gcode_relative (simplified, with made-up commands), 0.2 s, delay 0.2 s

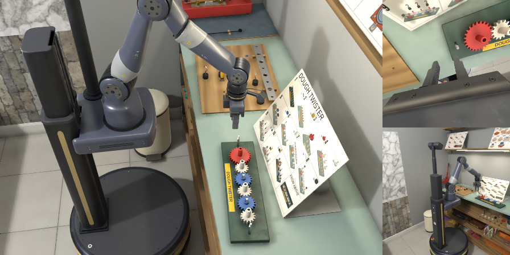R 457 -136 115, 0 -1 -100, -12 -99 1, 34. Base. Camera 192 -1176 1162, 7 70 -71, 99 -12 -2

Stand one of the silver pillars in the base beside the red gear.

G91 G1 X2.7 Y47.9 Z-2.4
